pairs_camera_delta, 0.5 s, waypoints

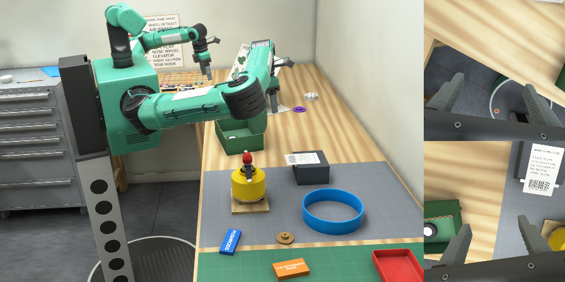R 210 -125 1505, 20 86 47, 30 40 -87, 65. L -24 -319 2008, 21 85 48, 31 41 -86, 84. Base. Camera 809, -7 -89 -44

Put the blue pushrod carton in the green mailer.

R: position x=+0 y=-1 z=+0 rotation rx=-0.1 ry=+0.0 rz=+0.0 | L: position x=+0 y=+0 z=+1 rotation rx=-0.1 ry=+0.0 rz=+0.0 | base forward=-14 left=-39 turn_left=-2.1
